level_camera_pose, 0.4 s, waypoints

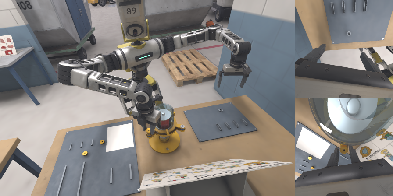R -46 516 414, 0 100 0, 86 0 -50, 31. L 423 498 681, 0 100 0, -99 0 15, 110. Base. Camera 676, -6 63 78, 100 10 0
R489629353500600500586500450031 L606624420500600500401500515110 B500500500

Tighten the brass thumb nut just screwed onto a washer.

R489629353500600500593500536031 L606625420
